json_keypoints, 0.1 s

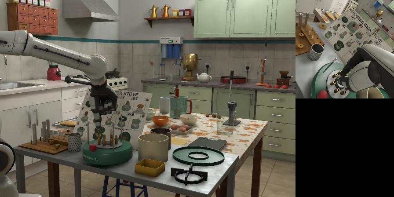R 465 -248 166, 3 0 -100, 100 1 3, 0, tips 22 56 177, 24 78 178, 9 64 89, -15 61 79, -31 60 72. Base. Camera -844 -562 483, 99 8 -15, 8 -100 1
{"arm": {"points": [461.6, -248.4, 286.0, 455.4, -248.6, 165.7, 475.4, -248.3, 166.3], "thumb": [22.1, 55.8, 176.6], "index": [24.1, 78.1, 178.2], "middle": [8.9, 63.6, 89.5], "ring": [-14.7, 60.9, 79.3], "little": [-31.3, 59.7, 72.0]}, "base": [0.0, 0.0, 0.000]}

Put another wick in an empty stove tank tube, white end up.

{"arm": {"points": [462.0, -249.7, 280.5, 455.8, -249.7, 160.3, 475.8, -249.4, 160.9], "thumb": [26.1, 72.8, 170.6], "index": [26.3, 61.5, 172.1], "middle": [8.9, 63.6, 89.3], "ring": [-14.3, 60.6, 79.7], "little": [-30.5, 59.6, 72.0]}, "base": [0.0, 0.1, 0.000]}
